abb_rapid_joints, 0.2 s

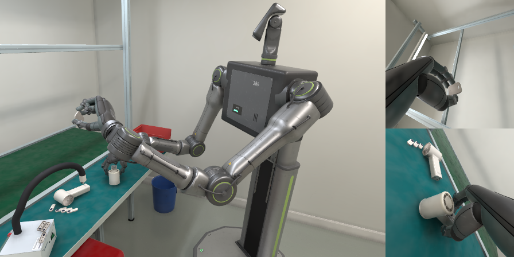R joints 11 10 99 -18 -69 12, 641 -391 36, 8 -33 -94, 97 -19 15, 42, tips 18 26 148, 28 85 149, 8 85 149, -11 48 78, -26 46 71. L joints 48 2 79 90 -54 -113, 793 -68 467, 74 -66 -14, 48 66 -57, 26, tips 18 -31 148, 28 -75 149, 7 -75 149, -12 -51 69, -26 -49 62. Torso joints 789. Camera 829 779 731, -45 -82 -35, -88 46 7
T_ROB_R: MoveAbsJ [11.3,9.7,99.2,-17.5,-69.4,11.7], vmax, fine, tool0;
T_ROB_R: g_MoveTo 41.5;
T_ROB_R: Set_thumb [18.2,25.9,147.7];
T_ROB_R: Set_index [28.3,85.0,149.0];
T_ROB_R: Set_middle [7.5,85.5,148.8];
T_ROB_R: Set_ring [-11.4,47.8,78.3];
T_ROB_R: Set_little [-25.6,46.3,70.9];
T_ROB_L: MoveAbsJ [47.9,2.0,79.4,90.4,-54.5,-113.4], vmax, fine, tool0;
T_ROB_L: g_MoveTo 26.0;
T_ROB_L: Set_thumb [18.4,-30.9,147.9];
T_ROB_L: Set_index [28.2,-74.6,149.2];
T_ROB_L: Set_middle [7.2,-74.8,149.0];
T_ROB_L: Set_ring [-11.7,-50.9,68.6];
T_ROB_L: Set_little [-25.6,-48.9,62.0];
Set_torso [788.5];

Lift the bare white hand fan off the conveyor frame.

T_ROB_R: g_MoveTo 35.7;
T_ROB_R: Set_thumb [18.2,28.9,147.7];
T_ROB_R: Set_index [28.3,81.1,149.0];
T_ROB_R: Set_middle [7.5,81.4,148.8];
T_ROB_R: Set_ring [-11.4,47.9,78.4];
T_ROB_R: Set_little [-25.4,46.3,70.8];
T_ROB_L: g_MoveTo 10.6;
T_ROB_L: Set_thumb [19.8,-37.9,146.7];
T_ROB_L: Set_index [27.4,-69.8,148.5];
T_ROB_L: Set_middle [7.2,-73.3,148.6];
T_ROB_L: Set_ring [-11.8,-50.9,68.6];
T_ROB_L: Set_little [-25.8,-48.8,62.0];
